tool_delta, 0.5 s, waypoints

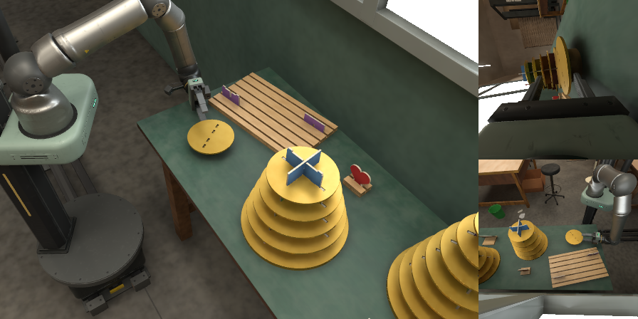R -109 992 1040, 31 17 -93, -5 99 16, 62. Base. Camera 1054, 0 76 65, 100 0 0

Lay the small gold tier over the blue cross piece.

R500500501500499499460 B500500500
